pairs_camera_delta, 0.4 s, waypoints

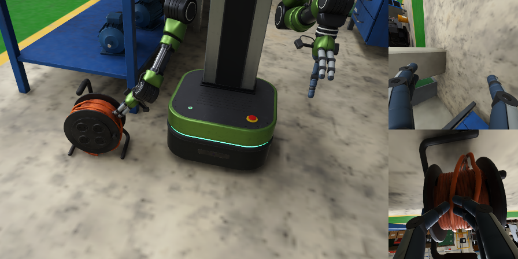R -338 -75 1424, -71 51 48, -8 61 -79, 4, tips 0 -15 146, 12 7 148, -12 6 146. L 353 -128 920, -21 96 -21, 8 23 97, 126, tips 0 75 145, 12 -74 147, -12 -74 147. Camera 1042, 7 -79 -61

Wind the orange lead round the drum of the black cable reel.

R: position x=+9 y=+14 z=+11 rotation rx=+0.1 ry=-3.0 rz=+1.5 grip=-4 thumb thumb_x=+0 thumb_y=+36 thumb_z=-22 index index_x=+0 index_y=-28 index_z=-17 middle middle_x=+0 middle_y=-27 middle_z=-15 | L: position x=-1 y=+0 z=+0
